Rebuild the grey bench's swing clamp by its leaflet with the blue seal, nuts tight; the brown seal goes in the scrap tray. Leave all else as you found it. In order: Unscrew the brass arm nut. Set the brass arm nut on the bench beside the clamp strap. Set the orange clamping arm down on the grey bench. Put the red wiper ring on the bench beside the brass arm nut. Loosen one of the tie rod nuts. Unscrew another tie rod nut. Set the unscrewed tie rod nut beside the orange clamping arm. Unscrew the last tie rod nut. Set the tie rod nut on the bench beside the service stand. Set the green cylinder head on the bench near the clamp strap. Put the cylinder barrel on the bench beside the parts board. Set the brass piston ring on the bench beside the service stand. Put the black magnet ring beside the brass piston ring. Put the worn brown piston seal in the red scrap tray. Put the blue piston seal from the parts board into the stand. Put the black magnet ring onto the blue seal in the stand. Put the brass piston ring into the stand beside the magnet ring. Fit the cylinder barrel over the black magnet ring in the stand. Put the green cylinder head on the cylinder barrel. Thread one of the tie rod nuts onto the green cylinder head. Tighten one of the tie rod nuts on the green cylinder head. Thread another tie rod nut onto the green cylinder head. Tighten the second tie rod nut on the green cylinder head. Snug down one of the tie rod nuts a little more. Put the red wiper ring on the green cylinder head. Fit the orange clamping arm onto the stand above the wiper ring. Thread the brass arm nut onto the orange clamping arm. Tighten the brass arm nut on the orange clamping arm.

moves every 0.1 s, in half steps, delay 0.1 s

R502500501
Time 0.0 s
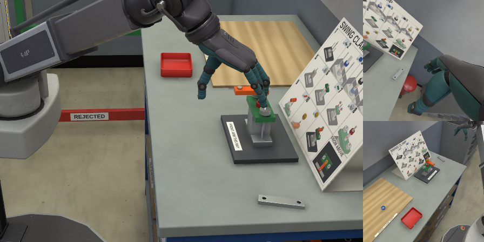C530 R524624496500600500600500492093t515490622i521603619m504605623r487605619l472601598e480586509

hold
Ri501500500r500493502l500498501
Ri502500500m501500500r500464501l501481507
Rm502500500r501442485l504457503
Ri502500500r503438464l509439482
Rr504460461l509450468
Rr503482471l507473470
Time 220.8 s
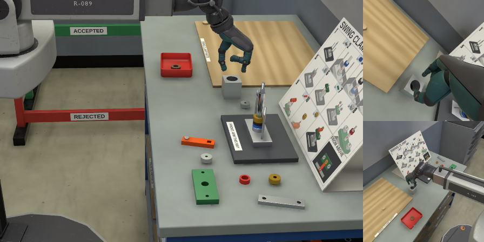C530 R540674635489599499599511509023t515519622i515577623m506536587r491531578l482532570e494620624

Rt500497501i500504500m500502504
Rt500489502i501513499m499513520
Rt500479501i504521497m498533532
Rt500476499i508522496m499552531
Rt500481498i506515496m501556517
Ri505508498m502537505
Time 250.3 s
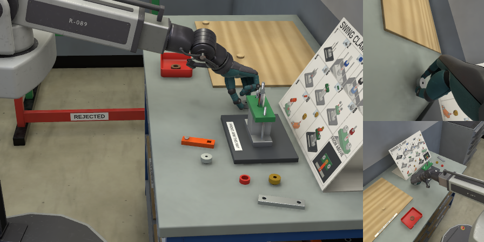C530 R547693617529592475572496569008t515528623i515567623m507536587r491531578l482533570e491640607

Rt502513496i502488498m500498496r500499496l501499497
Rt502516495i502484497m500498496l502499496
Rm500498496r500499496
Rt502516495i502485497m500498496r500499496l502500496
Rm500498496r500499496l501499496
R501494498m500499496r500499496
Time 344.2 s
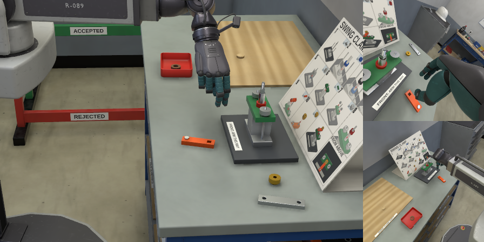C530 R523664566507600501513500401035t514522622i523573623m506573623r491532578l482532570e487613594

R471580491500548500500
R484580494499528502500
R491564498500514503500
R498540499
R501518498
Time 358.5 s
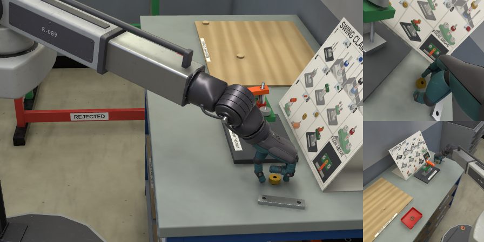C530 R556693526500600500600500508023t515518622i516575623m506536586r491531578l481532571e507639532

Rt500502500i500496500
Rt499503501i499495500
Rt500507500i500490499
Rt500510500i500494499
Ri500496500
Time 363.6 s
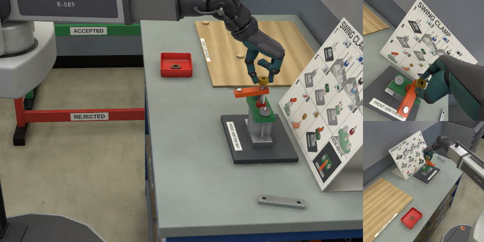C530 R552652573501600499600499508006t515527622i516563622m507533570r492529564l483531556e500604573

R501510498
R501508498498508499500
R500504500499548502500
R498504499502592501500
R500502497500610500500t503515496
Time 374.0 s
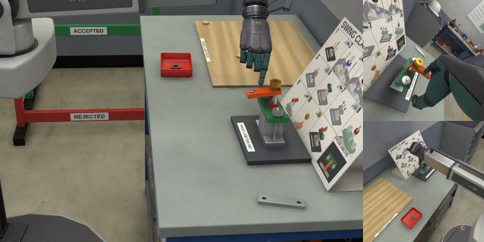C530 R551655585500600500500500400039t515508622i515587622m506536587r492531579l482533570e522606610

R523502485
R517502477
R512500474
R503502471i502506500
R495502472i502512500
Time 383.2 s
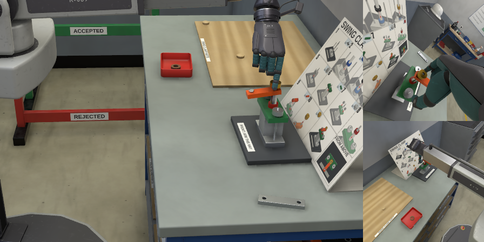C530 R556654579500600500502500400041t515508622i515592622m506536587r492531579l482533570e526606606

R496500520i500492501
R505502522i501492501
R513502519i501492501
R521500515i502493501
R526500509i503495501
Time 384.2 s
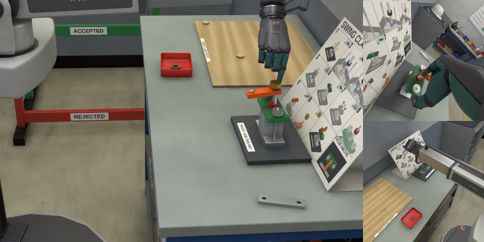C530 R562654583500600500502500400035t515508622i516580623m506536587r492531579l482533570e533606609

R498500475i499507499
R485500477i499503500
R478500489i499500500
R474500499i499499500
R475500505i498498500
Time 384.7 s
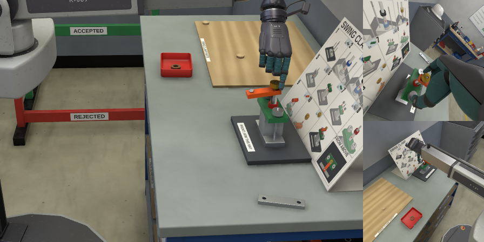C530 R560654578500600500502500400040t515508622i517590622m506536587r492531579l482533570e530606605

R478500507i498496500
R481500513i498494501
R484500518i499492501
R495500522
R505500522i500491501
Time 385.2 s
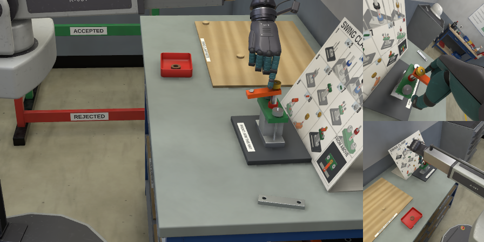C530 R554654581500600500502500400040t515508622i514590622m506536587r492531579l482533570e525606608

R513500519i501493501
R521502515i502493501
R528502508
R536502502i503497501
R533504492i503503500
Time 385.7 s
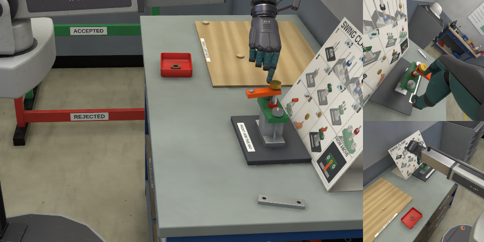C530 R557654585500600500501500400035t515508622i514579623m506536587r492531579l482533570e530606611

R527502484i502505500
R520500477i501508500
R512498474i500508499
R498498475i499507499
R486500480i499502500
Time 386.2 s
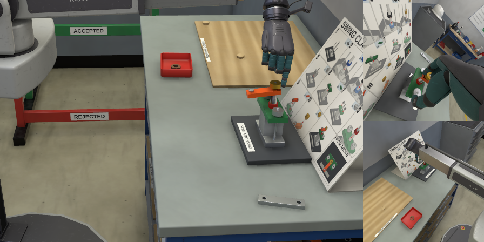C530 R563654581500600500502500400038t515508622i517585623m506536587r492531579l482533570e534606607

R477500490
R474500496i499499500
R485500487i498498500
R494500476
R500500482i499497500
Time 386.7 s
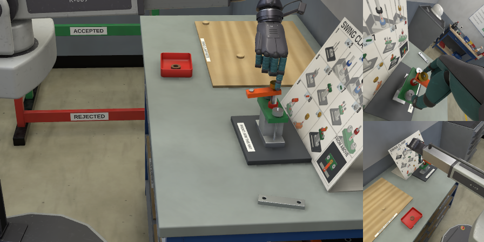C530 R558654576500600500502500400039t515508622i515588622m506536587r492531579l482533570e529606602

Ri500499500
hold
Ri500501500
R502500501
R501500514
R499502526
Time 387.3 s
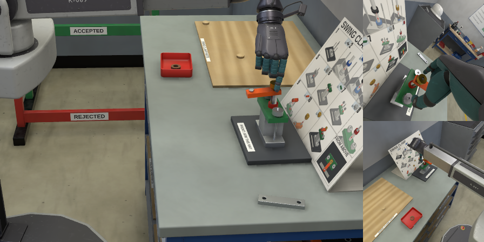C530 R558654575500600500502500400039t515508622i515587622m506536587r492531579l482533570e529606602

R492502519
R484500510
R482500511i500493501
R486500517i500492501
R493500520i500490502
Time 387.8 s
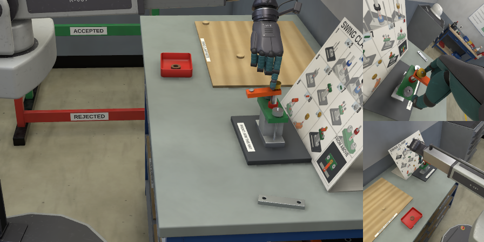C530 R555654580500600500502500400042t515508622i515593621m506536587r492531579l482533570e526606607

R503500521
R513502519i502489502
R521502515
R528502508i504492501
R536502502
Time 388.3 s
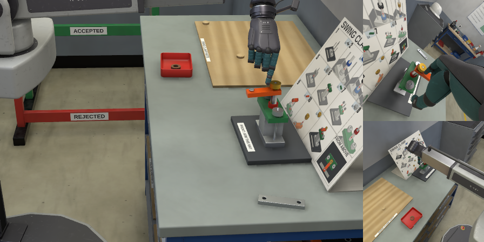C530 R556654585500600500501500400037t515508622i513582623m506536587r492531579l482533570e528606611

R533504492i503501501
R526500485i501504500
R517498477i500507500
R509500474i499506499
R497500476
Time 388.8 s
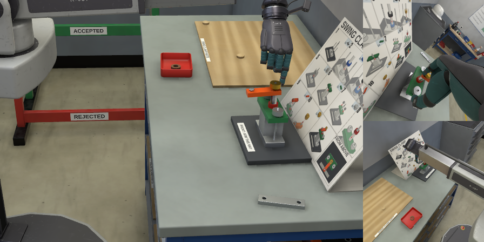C530 R563654582500600500502500400036t515508622i517582623m506536587r492531579l482533570e534606608

R486500480i498504499
R479500490
R475500495500502500500
R482500487
R491500477i498497500
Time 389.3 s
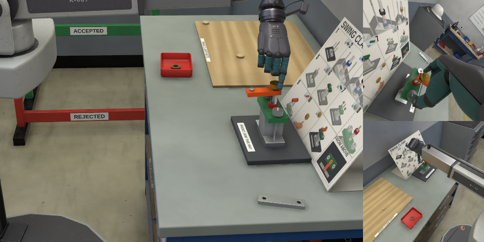C530 R559655578500600500502500400040t515508622i516590622m506536587r492531579l482533570e530606605

R498500480i499497500
hold
hold
hold
R501500514
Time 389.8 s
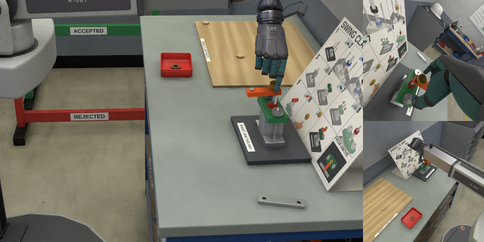C530 R558655575500600500502500400039t515508622i515587622m506536587r492531579l482533570e529606602

R499500526
R492500519
R485500511i501497501
R484500513i501494501
R486500517i501492502
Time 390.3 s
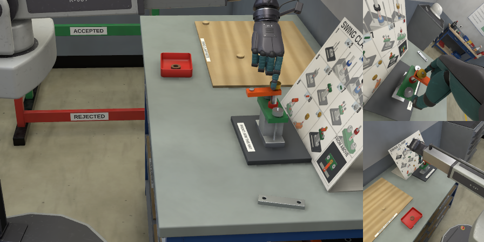C530 R556654579500600500501500400042t515508622i515593621m506536587r492531579l482533570e527606606

R493502520
R503502521i501490502
R513502519i502489502
R521502513i502491501
R528502508
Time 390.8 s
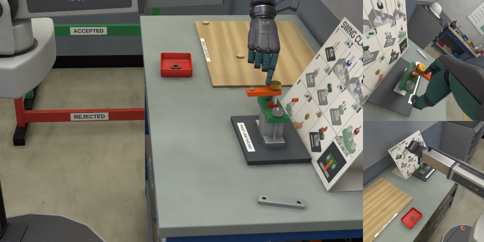C530 R555654584500600500500500400039t515508622i513587622m506536587r492531579l482533570e526606610

R536502502i504496501
R532504490
R524500484i501505500
R517500477i500508500
R509500474i499509499
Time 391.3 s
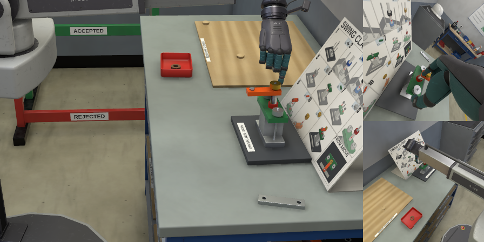C530 R563655582500600500501500400036t515508622i517582623m506536587r492531579l482533570e534606608

R497500476
R486500480i498505499
R479500490i499501500
R474500499
R475500505i499497500
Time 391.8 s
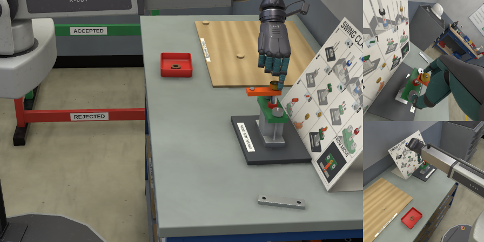C530 R560655578500600500502500400041t515508622i516590622m506536587r492531579l482533570e531606605

R478500505i498495501
R481500497i498493501
R488500490i498492501
R495500490i499494501
Ri500499500
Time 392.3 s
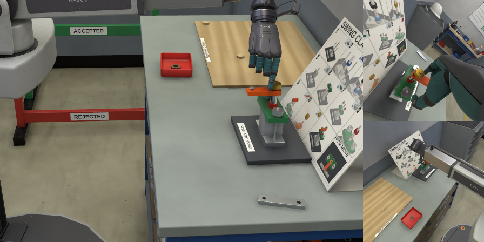C530 R555655577500600500502500400038t515508622i514586623m506536587r492531579l482533570e526606604

R500500497i501501500
Ri501502500
R501498498i501498500
R501488498t500503500i500494500
R501474498500498500500t500507500i500491500
R501462498500492500500t500510500i500493500
R501456496500484500500t500510500i500494500
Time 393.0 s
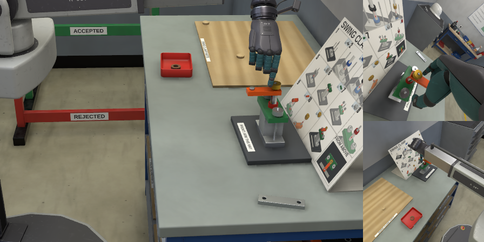C530 R555651577500600500503500400031t515512622i515579623m506536587r492531579l482533570e525602604

R502468494502462501500
R505486494500442500500t500499500i500495500r500500499
R505498494500432500500t501514496i502478496m500499497r500499496l501499498
R504502493500430500500t500496500i500499500m500501500r500500499l500500501
R505504491501430498500t499499500l500500501
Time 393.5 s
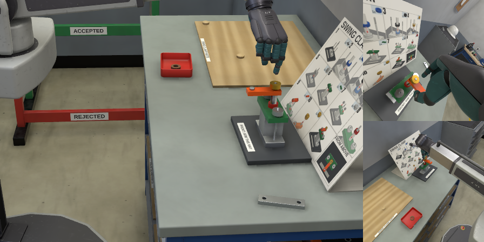C530 R556645576499600500548501412011t516524621i516564622m506536586r492531577l482532569e513598598

R507504492501428498500t499501500i499506501m500501501
R505504491501426498500t500501500i499505500
R505504491501428498500i499503500
R507506492501430498500
R507506492501428498500
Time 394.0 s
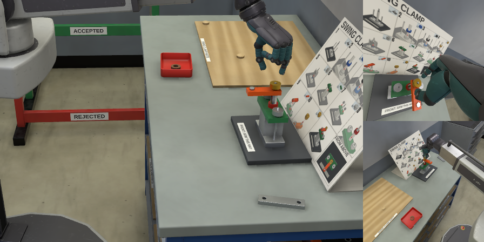C530 R557646574499600499593501463018t515522622i515573623m506537587r492532578l482532571e506599583

R507504492501428498500
R507504492503428500500
R505506491503428500500
R505506491503432500500
R505504494503446500500
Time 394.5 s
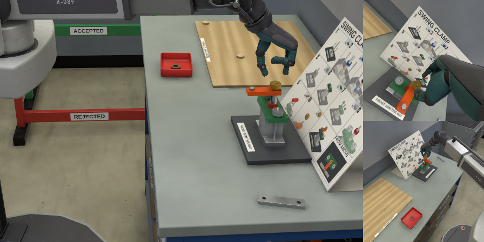C530 R558647572500600499595500530019t515522622i515574623m506537587r492532578l482532571e510600566

R505502497503462500500
R503502497502480501500
hold
hold
hold
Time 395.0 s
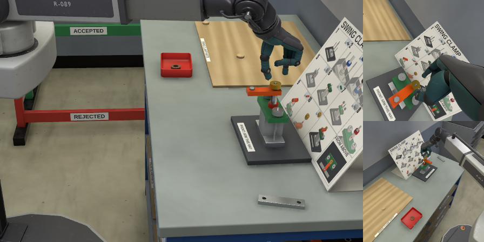C530 R559647572500600500585500552019t515522622i515574623m506537587r492532578l482532571e513600561

hold
Rt500498501i500502501m500500501
Rt500492502i501509500m499504507
Rt500482502i504519499m498523528
Rt500474500i507524496m499546535
Rt500476499i506521496m500554528
Ri505512497m502547511
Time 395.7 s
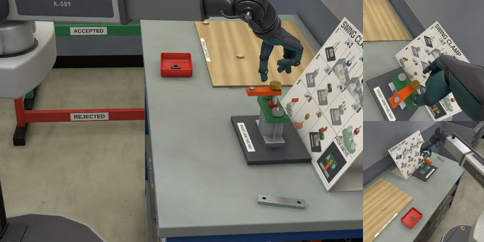C530 R559648572500600500585500552053t515506624i518591622m505556612r492532578l482532571e514600561

Rm502529501
Rt500498499
Ri501501500
R502504501t500503500i501498501m500496500
R502510504t500506500i500494502m500492500
